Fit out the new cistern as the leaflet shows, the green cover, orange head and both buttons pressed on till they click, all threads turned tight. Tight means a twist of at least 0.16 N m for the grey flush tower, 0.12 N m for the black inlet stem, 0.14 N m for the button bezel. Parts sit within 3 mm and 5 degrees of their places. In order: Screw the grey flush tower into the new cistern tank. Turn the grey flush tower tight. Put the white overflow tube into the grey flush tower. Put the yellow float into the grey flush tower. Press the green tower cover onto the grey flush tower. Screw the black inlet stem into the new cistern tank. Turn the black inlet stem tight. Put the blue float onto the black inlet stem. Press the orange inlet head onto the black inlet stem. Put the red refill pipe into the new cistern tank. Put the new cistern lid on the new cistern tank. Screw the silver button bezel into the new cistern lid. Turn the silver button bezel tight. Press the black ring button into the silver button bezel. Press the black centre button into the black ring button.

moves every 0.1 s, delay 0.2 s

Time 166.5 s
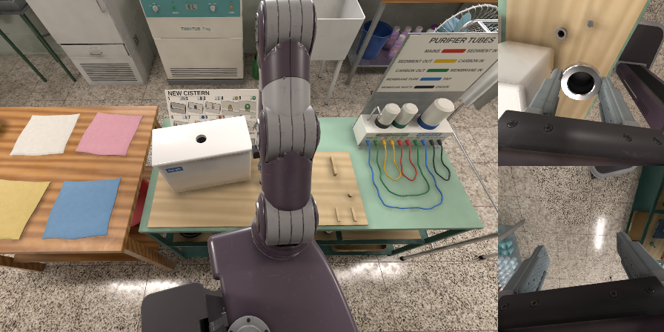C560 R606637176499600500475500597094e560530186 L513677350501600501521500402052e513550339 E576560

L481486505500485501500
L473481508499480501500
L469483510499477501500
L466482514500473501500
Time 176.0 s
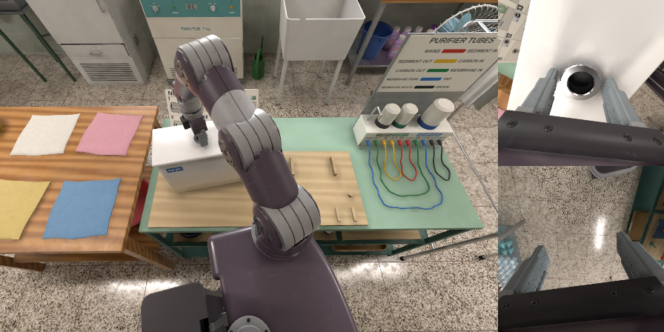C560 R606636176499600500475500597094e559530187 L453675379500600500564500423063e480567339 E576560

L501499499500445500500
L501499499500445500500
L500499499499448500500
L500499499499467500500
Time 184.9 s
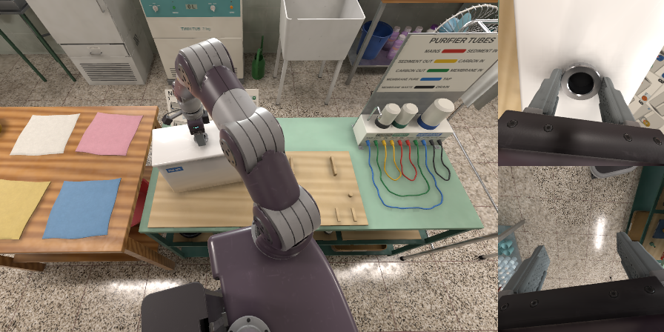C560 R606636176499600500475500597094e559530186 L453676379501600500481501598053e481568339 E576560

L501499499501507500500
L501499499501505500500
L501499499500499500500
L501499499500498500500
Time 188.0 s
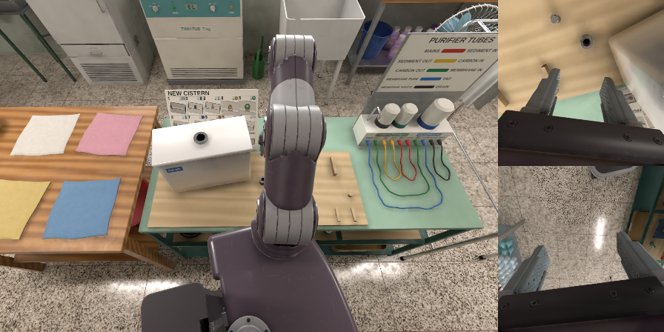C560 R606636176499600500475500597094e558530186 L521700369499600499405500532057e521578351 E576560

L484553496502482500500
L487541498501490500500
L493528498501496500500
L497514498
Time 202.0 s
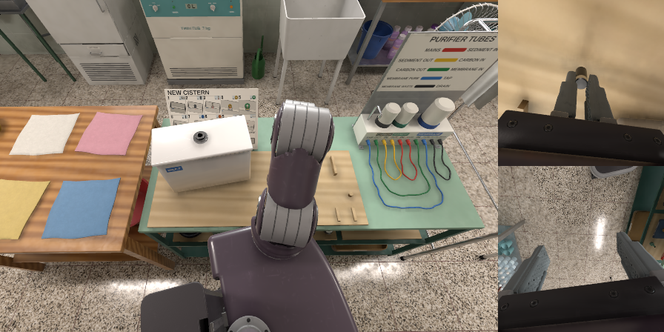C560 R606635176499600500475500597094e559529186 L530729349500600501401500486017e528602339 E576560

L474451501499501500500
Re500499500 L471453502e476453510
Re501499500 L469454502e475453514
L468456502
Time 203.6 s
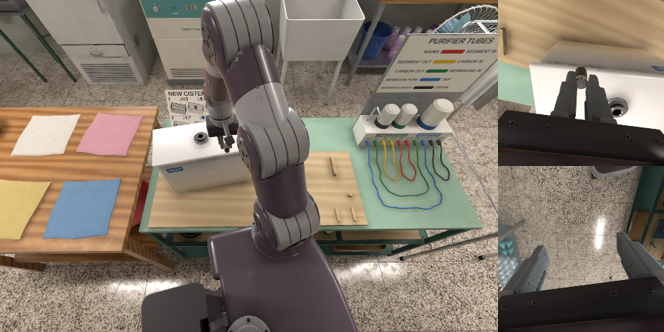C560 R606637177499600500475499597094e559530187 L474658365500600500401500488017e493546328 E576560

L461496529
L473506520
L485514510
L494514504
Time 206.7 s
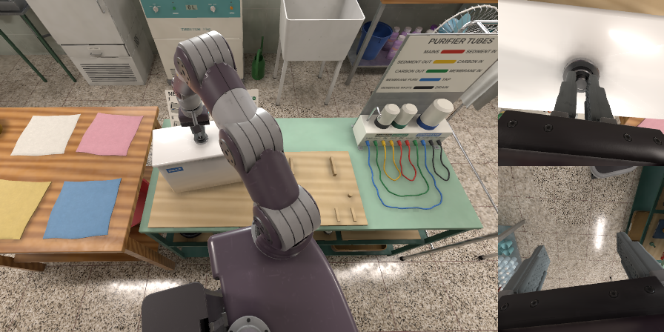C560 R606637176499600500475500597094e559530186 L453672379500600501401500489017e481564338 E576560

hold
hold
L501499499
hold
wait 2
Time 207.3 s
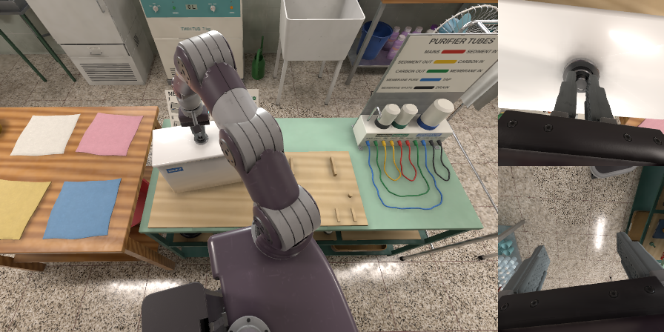C560 R606637176499600500475500597094e559530186 L453672379500600501401500489017e481564338 E576560

L501499499500500500510
hold
L501498498
L501492498
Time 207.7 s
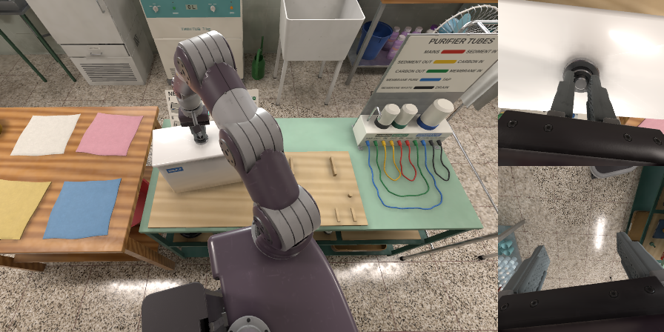C560 R606637176499600500475500597094e559530186 L453672379500600500401500489027e481564338 E576560

L502485498500500500515
L505480493
L509478486500500500528
L516480474
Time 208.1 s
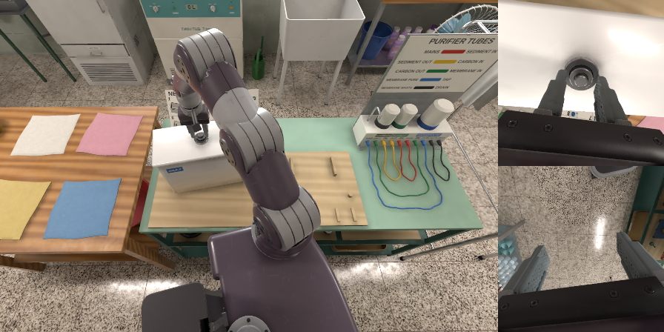C560 R606637176499600500475500597094e559530186 L454668379500600501401500489042e483560336 E576560

L523483464
L526487460499500499500
L524491462
L519495470
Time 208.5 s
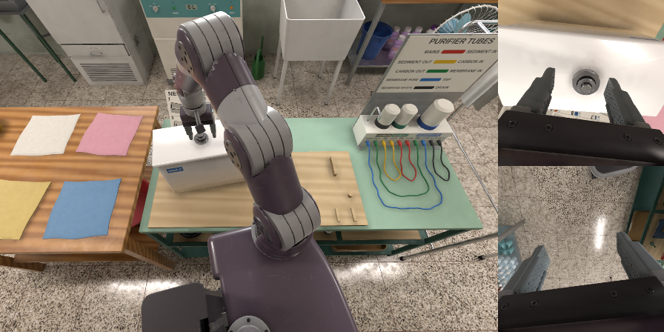C560 R606637176499600500475500597094e559530186 L461660367499600501401500489070e488549328 E576560

L513497480
L507499489
hold
L501500498
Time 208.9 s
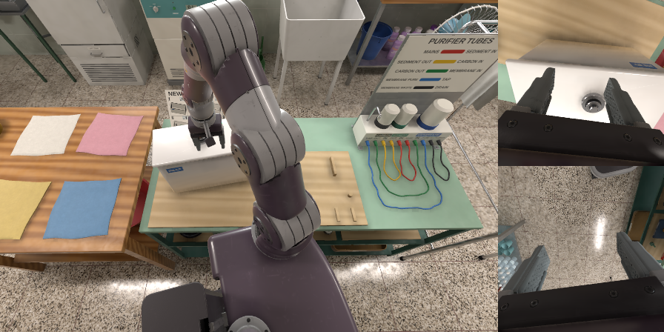C560 R606637177499600500475500597094e559530187 L468658357500600501401500489070e491544323 E576560

hold
hold
hold
hold
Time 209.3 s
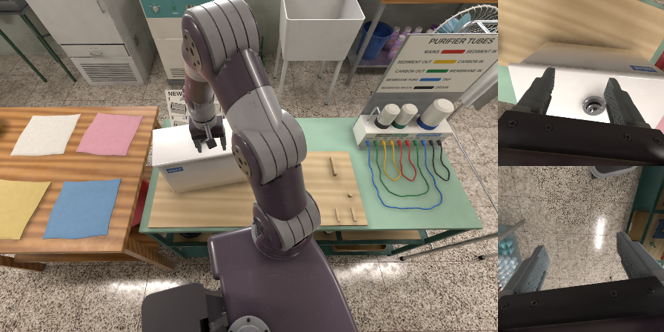C560 R606637176499600500475500597094e559530187 L469659356501600500401501489070e491544323 E576560

hold
hold
hold
hold
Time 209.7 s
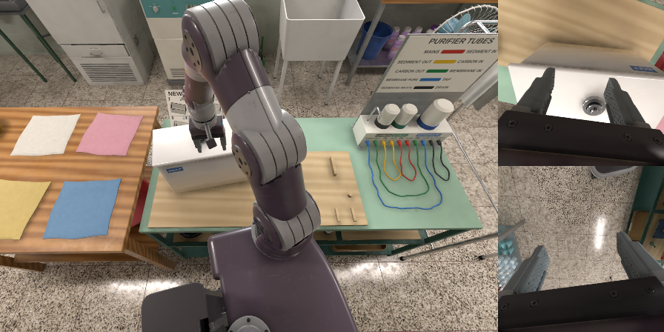C560 R606637177499600500475500597094e559530187 L469659356501600500401501489070e491544323 E576560

hold
hold
hold
hold
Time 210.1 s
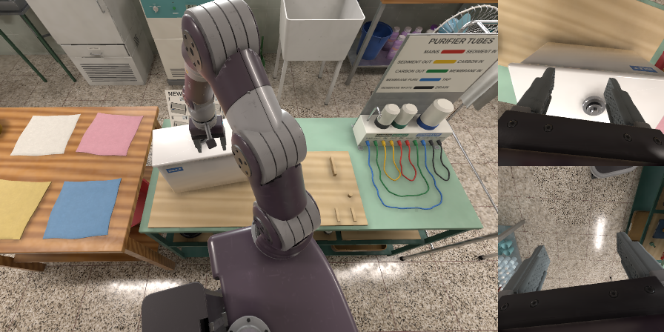C560 R606637177499600500475500597094e559530187 L469659356501600500401501489070e491544323 E576560

done
